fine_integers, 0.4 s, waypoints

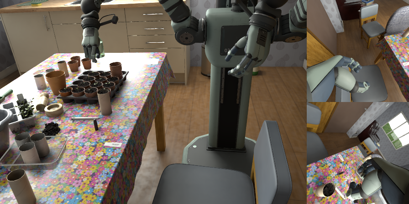R 387 -517 232, 0 -1 -100, 99 17 0, 21, tips 14 16 91, 14 62 92, 5 37 63, -8 33 56. L 539 -60 276, -25 -62 -75, -85 -23 47, 37, tips 13 -14 105, 20 -64 105, 5 -64 105, -9 -33 56. Camera 1240 -122 548, -85 -20 -48, -19 98 -7
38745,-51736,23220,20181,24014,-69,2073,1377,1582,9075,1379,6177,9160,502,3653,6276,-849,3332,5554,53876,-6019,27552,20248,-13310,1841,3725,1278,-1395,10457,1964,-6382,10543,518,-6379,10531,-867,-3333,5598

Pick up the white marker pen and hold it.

41197,-55651,13985,19050,24896,-27,1636,1350,1844,9081,1379,5677,9160,482,3646,6309,-851,3332,5544,52460,-8908,25078,18254,-8826,2513,2969,1275,-1866,10428,1965,-6067,10547,517,-6121,10486,-867,-3333,5498
